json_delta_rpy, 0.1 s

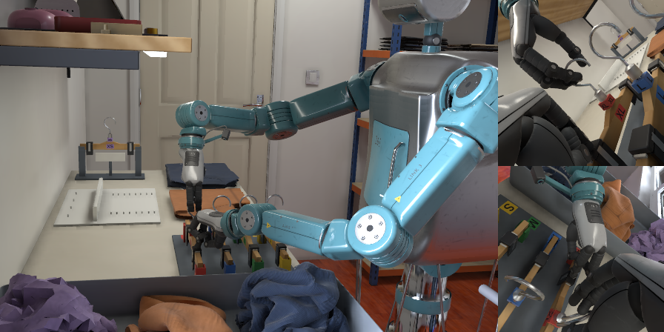R 532 -194 164, -4 -29 -95, 14 94 -30, 21, tips 14 28 124, 24 65 126, 7 64 125. L 526 -105 85, 34 -38 -86, -57 64 -51, 0, tips 21 -45 80, 17 -50 125, 6 -43 75. Base. Camera 600 1128 548, -15 -97 -21, -99 14 4

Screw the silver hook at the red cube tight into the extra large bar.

{"right": {"position": {"x": 0.7, "y": 0.3, "z": 0.1}, "rotation": {"roll": 0.0, "pitch": -0.1, "yaw": -11.7}, "grip": 0.23, "middle": {"middle_x": -0.9, "middle_y": 0.6, "middle_z": -0.2}}}
